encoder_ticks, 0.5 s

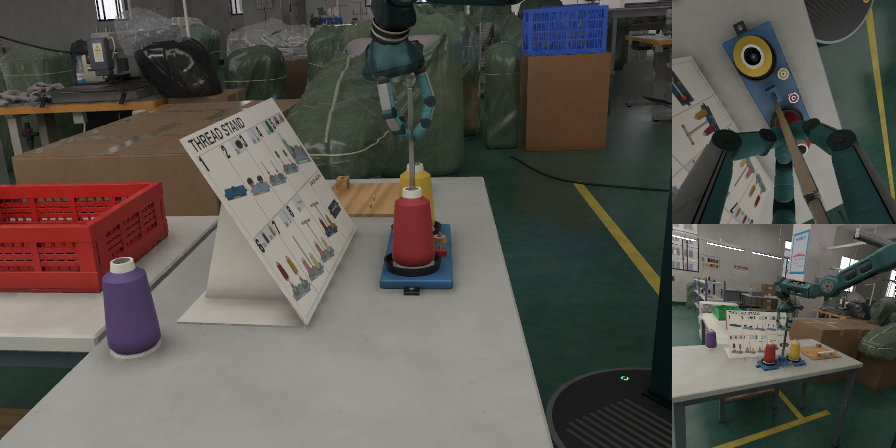R joints 8 50 45 -34 -95 -104, 587 -123 958, -14 12 -98, 1 99 12, 1, tips 0 -6 148, 12 7 152, -6 3 148. Torso joints 769. Base. Camera 1173 772 1145, -43 -85 -30, -89 46 -6
2144,2612,2555,1660,963,864,1,0,-6,148,12,7,152,-6,3,148,769,0,0,2048

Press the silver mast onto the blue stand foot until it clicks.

2146,2622,2481,1667,1019,899,48,0,22,124,-33,-19,103,31,-18,108,769,0,0,2048
